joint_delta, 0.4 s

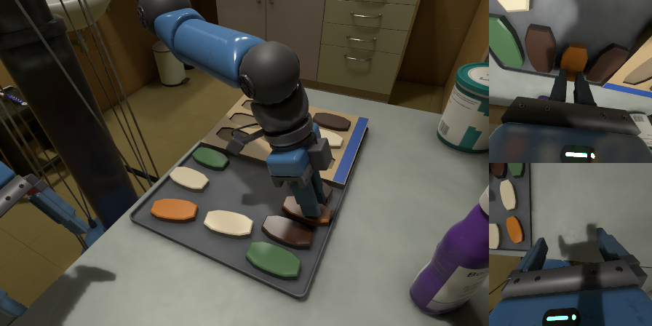R joints 0 2 112 15 -90 151, 521 -157 109, 38 26 -89, 54 -84 -1, 94. L joints -6 22 73 -10 -77 29, 640 188 37, 32 13 -94, -38 93 -1, 19. Torso joints 787. Base. Camera 824 -90 417, -59 46 -67, 65 75 -6

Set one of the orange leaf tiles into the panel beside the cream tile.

R500501499500500500500 L498493502499504503500 B500500500
